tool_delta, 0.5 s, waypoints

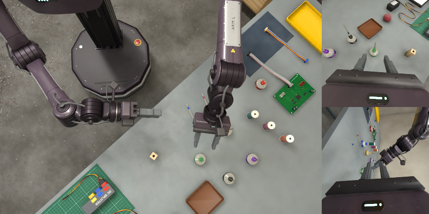R -12 842 107, 97 24 -2, 25 -97 6, 24. L 153 888 7, -10 74 -67, -99 -3 12, 51. Camera 994, 0 99 15, 100 0 0

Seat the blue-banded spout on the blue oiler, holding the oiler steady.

R501499504502502508500 L439543425520482473461
